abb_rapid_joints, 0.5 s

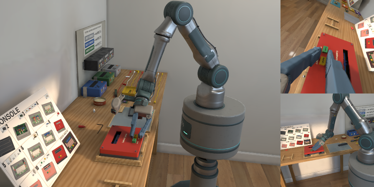R joints -14 33 128 115 41 16, 517 271 64, 34 69 -63, 92 -38 8, 19. Torso joints 130. Base. Camera 745 1328 660, -22 -91 -35, -98 22 4
MoveAbsJ [-13.9,33.2,128.4,115.0,40.6,15.6], vmax, fine, tool0;
g_MoveTo 19.2;
Set_torso [129.6];
Set_base [0.0,0.0,0.0];

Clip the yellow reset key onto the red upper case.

MoveAbsJ [-13.1,31.0,128.7,111.9,40.1,18.6], vmax, fine, tool0;
g_MoveTo 38.2;
Set_base [-0.1,0.0,0.0];
